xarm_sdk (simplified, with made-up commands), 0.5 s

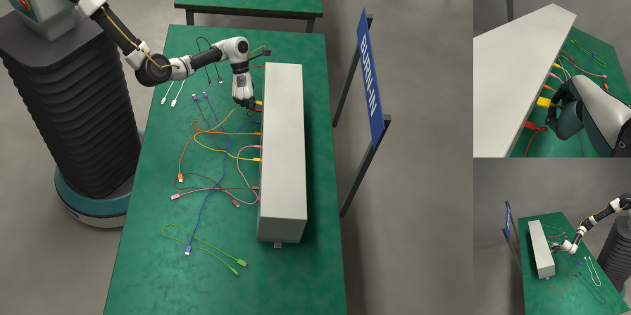R 288 -657 107, 17 -25 -95, -82 -58 0, 0, tips 18 40 106, 19 49 108, 6 44 63, -10 41 56, -22 42 51. Base. Camera -635 -1265 1344, 46 34 -82, 62 -78 3
arm.set_servo_cartesian([287.8, -657.2, 106.6, 179.8, -17.4, -54.8])
arm.set_gripper_position(0)
arm.move_thumb(17.7, 40.4, 105.6)
arm.move_index(19.4, 49.4, 107.8)
arm.move_middle(6.2, 44.5, 63.2)
arm.move_ring(-9.9, 41.1, 56.5)
arm.move_little(-21.6, 41.5, 51.2)
base.move(0.0, 0.0, 0.0)

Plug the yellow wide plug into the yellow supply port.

arm.set_servo_cartesian([288.2, -656.7, 103.3, 179.9, -17.4, -54.9])
arm.set_gripper_position(108)
arm.move_thumb(17.5, 27.3, 106.9)
arm.move_index(17.3, 66.8, 107.9)
arm.move_middle(6.3, 43.5, 73.2)
arm.move_ring(-9.8, 40.5, 65.8)
arm.move_little(-20.8, 39.0, 59.1)
